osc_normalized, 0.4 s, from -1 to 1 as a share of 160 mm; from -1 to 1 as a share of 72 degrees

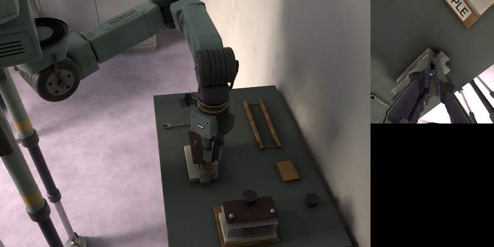R 526 -268 865, 0 0 -100, -86 -51 0, 6. Base. Camera 259 -808 1528, 26 68 -69, 93 -36 -1

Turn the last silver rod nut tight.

[-0.002, 0.001, 0.000, 0.002, 0.000, -0.002, 0.73, 0.000, 0.000, 0.000]
